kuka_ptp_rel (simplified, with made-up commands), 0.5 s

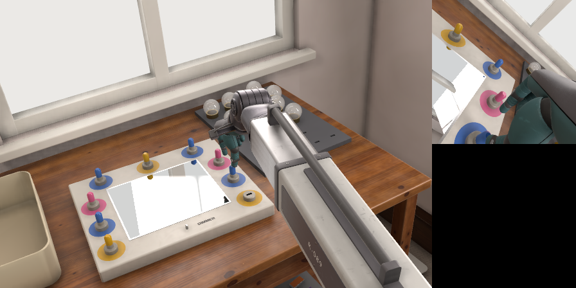R joints 36 94 130 6 -54 -11, 660 -399 876, 5 -4 -100, 89 -45 6, 19, tips 14 19 124, 15 69 123, 6 36 87, -9 31 78, -18 32 70. Torso joints 525. Base. Camera -6 374 1566, 57 -62 -54, -78 -62 -10

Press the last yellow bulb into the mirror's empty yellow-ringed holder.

PTP_REL {A1 5.26, A2 1.72, A3 42.9, A4 4.33, A5 -3.56, A6 -7.26}
GRIP(11.7)
SET_thumb({thumb_x 0.9, thumb_y 13.9, thumb_z -2.8})
